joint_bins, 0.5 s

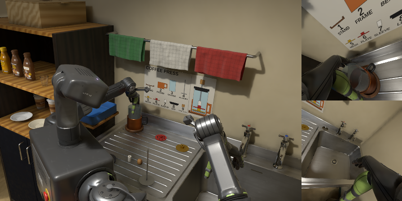R joints 88 58 -53 121 -105 102 -125, 438 -242 288, 0 0 -100, 100 0 0, 96, tips 15 -12 123, 21 106 124, 4 106 125, -13 107 122, -28 104 102. L joints 73 55 -54 59 44 -76 43, 606 555 142, 0 0 -100, -72 -69 0, 96, tips 15 12 123, 21 -105 125, 4 -107 126, -13 -107 122, -28 -104 102. Torso joints 459. Base. Camera -173 -671 832, 54 74 -40, 82 -57 4

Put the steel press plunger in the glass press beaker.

128 128 128 128 128 128 128 255 128 128 128 128 128 128 128 128 128 128 128 128 128 128 128 152 123 132 121 125 107 114 255 128 128 128 128 128 128 128 128 128 128 128 128 128 128 128 128 128 128 128
